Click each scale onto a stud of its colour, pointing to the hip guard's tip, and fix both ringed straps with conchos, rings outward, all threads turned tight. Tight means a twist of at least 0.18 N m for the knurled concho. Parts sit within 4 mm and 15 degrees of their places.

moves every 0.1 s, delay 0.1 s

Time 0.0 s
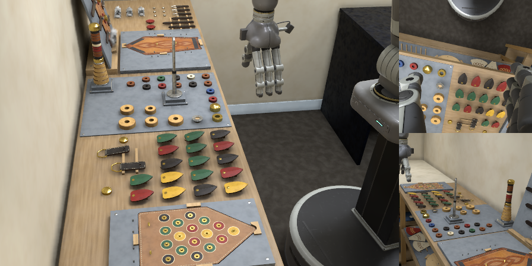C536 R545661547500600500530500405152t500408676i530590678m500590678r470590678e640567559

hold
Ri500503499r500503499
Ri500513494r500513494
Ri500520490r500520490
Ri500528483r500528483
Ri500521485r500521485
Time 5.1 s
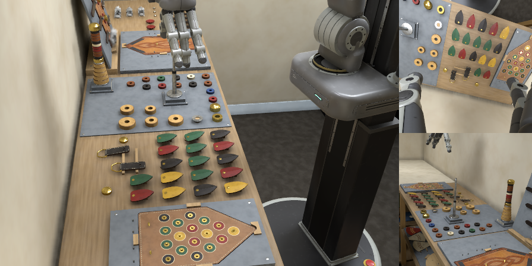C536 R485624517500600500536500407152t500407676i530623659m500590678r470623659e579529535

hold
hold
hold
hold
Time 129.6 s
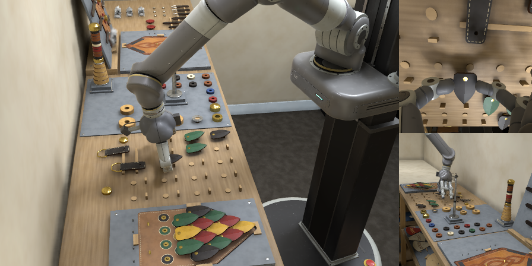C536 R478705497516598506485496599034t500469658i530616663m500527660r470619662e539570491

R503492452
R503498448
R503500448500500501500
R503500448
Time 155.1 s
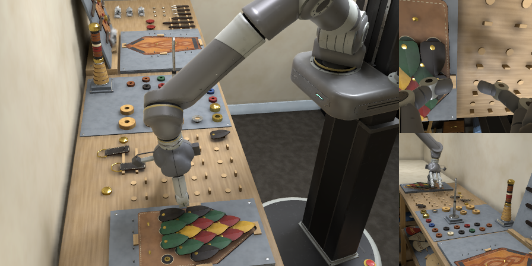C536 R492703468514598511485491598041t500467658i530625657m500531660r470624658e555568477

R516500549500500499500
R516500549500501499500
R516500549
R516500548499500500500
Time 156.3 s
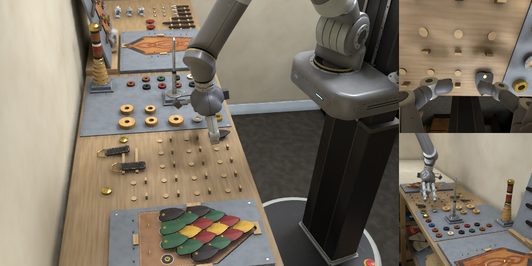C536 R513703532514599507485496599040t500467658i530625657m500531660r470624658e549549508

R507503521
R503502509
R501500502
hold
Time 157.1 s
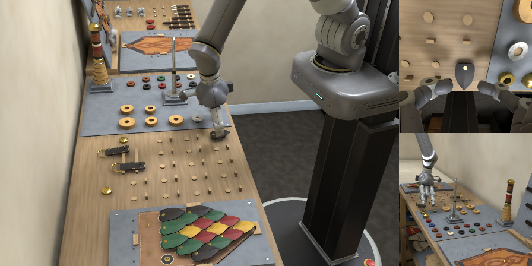C536 R516707540515599506486496599040t500467658i530625657m500531660r470624658e543552511

R500515500
R501509500
R500505500
R500503500
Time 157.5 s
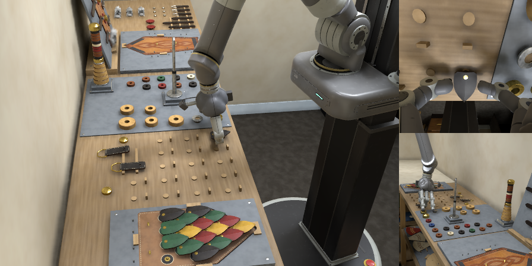C536 R516713540515599507486496599040t500467658i530625657m500531660r470624658e539555511

R500501500
hold
hold
Rt500506500m500495500
hold
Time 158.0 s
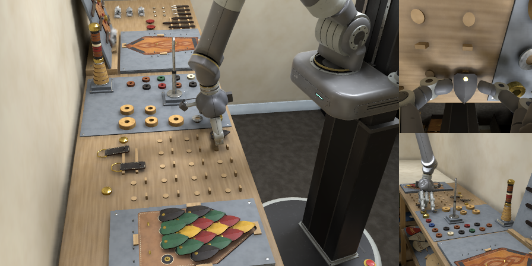C536 R516713540515599506486496599039t500468658i530625657m500530660r470624658e539555511

Rm500495500
Rt500498500m500499500
Rt500499499i500497502m500497498r500499501
Ri500495504r500498502
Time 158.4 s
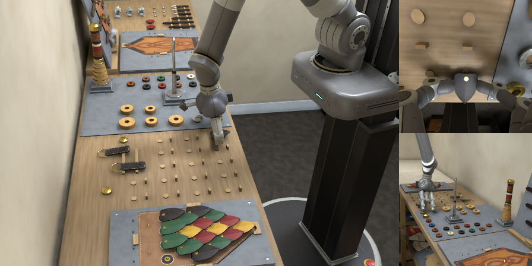C536 R516713540515599506486496599034t500470658i530624657m500527660r470624658e539555511

Rt500501499r500497503
R500499500i500497503m500498500
R500498500i500497503r500497502
R500497500i500496503
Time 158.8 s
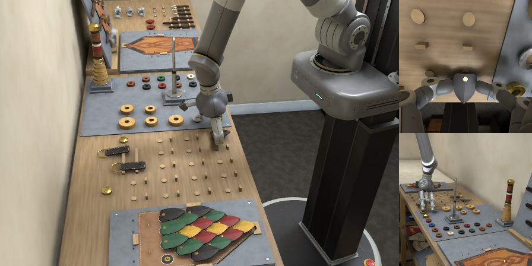C536 R516713540515599506486496599034t500469658i530619661m500527660r470620661e540555511

R499489497i500496503r500498502
R498476492t500502500r500496503
R495473479
R492483462r500499501
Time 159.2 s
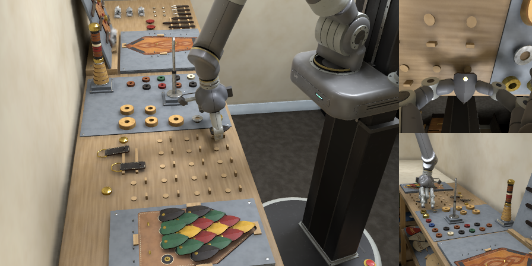C536 R515705535515599506486496599034t500470658i530616664m500527660r470616664e547550509

R488493451r500499500
R486498446501499499500
R487500447501499500500r500499500
R488500447
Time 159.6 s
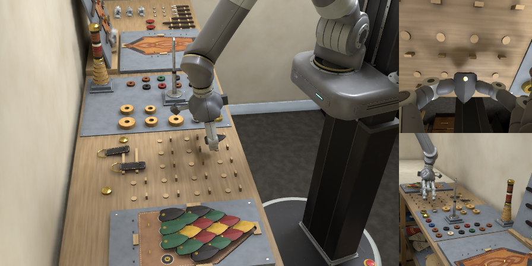C536 R509703513515599508486494599034t500470658i530615664m500527660r470615664e553553496

R488500447500500500500
R487500447501500500500
R487501447
R487501447500500501500
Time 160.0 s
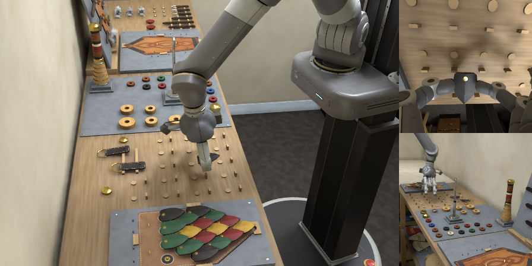C536 R504703490515598510486493599034t500470658i530615664m500527660r470615664e557559485

R487500447501500501500
R487500447
R488500447
R488500448500500501500
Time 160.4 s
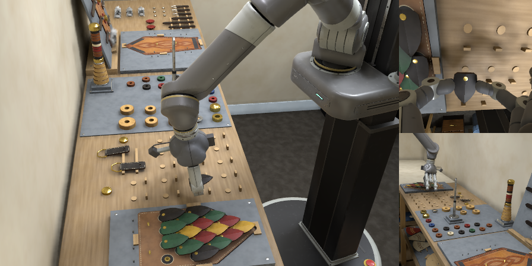C536 R498703466515598511486491599034t500470658i530615664m500527660r470615664e559568475

R487500448501500501500
R487500447
R487500447501499500500
R487500448
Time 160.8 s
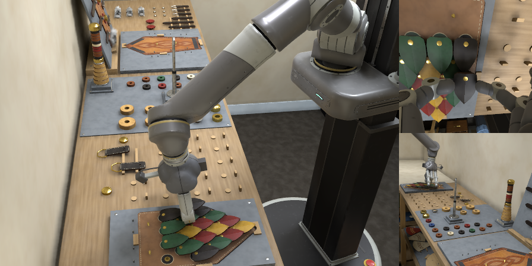C536 R493703443514598514485488598034t500470658i530615664m500527660r470615664e557580468

R488501449500500501500
R487501451
R488501455500500501500
R490503463
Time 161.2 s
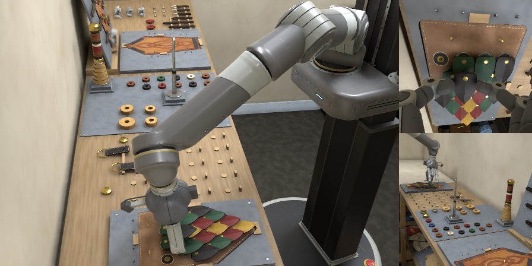C536 R487703421513598515486486598034t500470658i530615664m500527660r470615664e553597463

R494504473
R496502487
hold
hold
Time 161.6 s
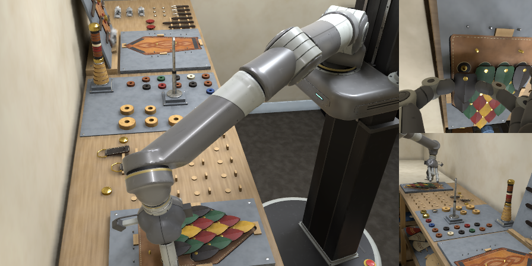C536 R485704414513598515486487598034t500470658i530615664m500527660r470615664e549605463

hold
R500505500
R500509500500499500500
R500511501
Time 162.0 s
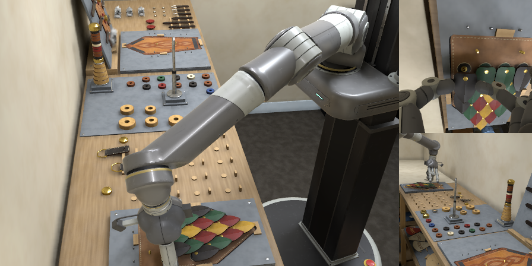C536 R486706414513598515485487598034t500470658i530615664m500527660r470615664e549606463

R500509500
R500506500
R499504500
hold
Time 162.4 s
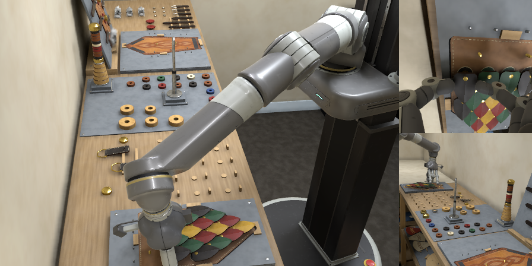C536 R485709414513598515485487598034t500470658i530615664m500527660r470615664e549608463

hold
hold
Rt500501500m500499500
Rt500499500m500499500
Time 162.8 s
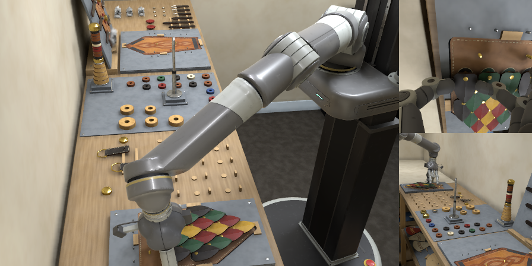C536 R485709414513598515485487598034t500470658i530615664m500527661r470615664e549608463

Rt500498500m500502500
Rt500497500m500503500
Ri500501499m500504500r500501499
Ri500505496r500505496
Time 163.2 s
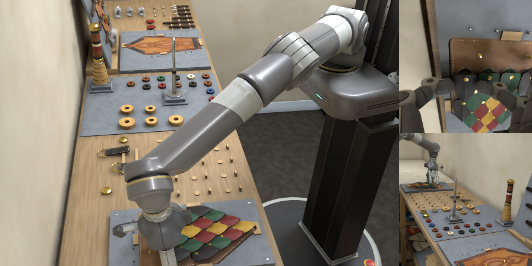C536 R485709414513598515485487598038t500468658i530615664m500529661r470615664e549608463

Ri500507495r500507495
Ri500507495m500500499
R501498500i500504497r500505497
R501493500i500502498
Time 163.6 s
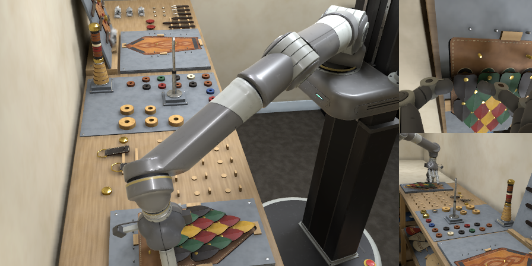C536 R485709414513598515485487598040t500467658i530624658m500530660r470623658e549608463

R496492508r500501499
R488494522499500499500
R487500524i500503497r500502498
R492506513
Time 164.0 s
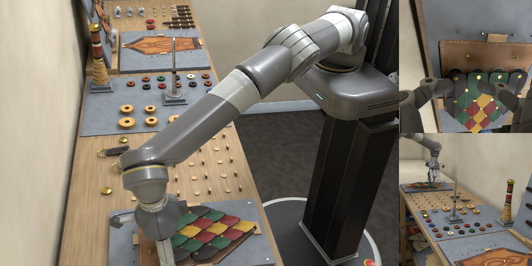C536 R482707421514598514485488598040t500467658i530622659m500530660r470622660e547603465

R499511502
R501513499
R500516501
R500519502
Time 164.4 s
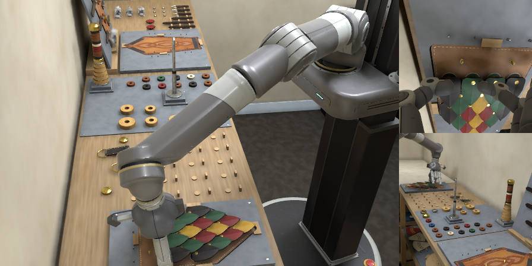C536 R481710421514598512484490598037t500470654i530622659m500530660r470623659e546605465

R500520503t500496505
R499518504503501500500
Rt500493508
Rt500492509
